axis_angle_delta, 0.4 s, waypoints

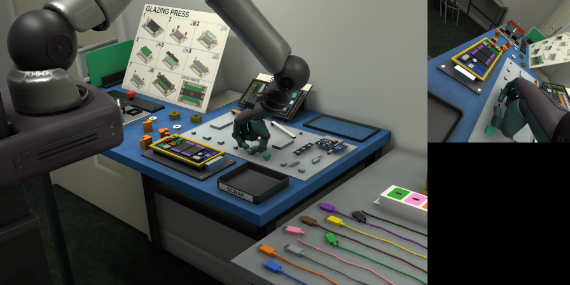R 508 -5 6, -3 -2 -100, -10 99 -2, 4, tips 18 33 106, 18 59 108, 6 43 69, -10 40 61, -21 39 55. Base. Camera -308 -952 617, 54 73 -42, 78 -63 -8

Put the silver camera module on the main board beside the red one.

position: -1.4 1.6 2.2; gripper: 0.0; thumb: 0.0 0.4 -0.3; index: 0.1 -0.7 -0.3; middle: 0.0 0.0 -0.4; ring: 0.0 0.0 -0.3; little: 0.0 0.0 -0.3
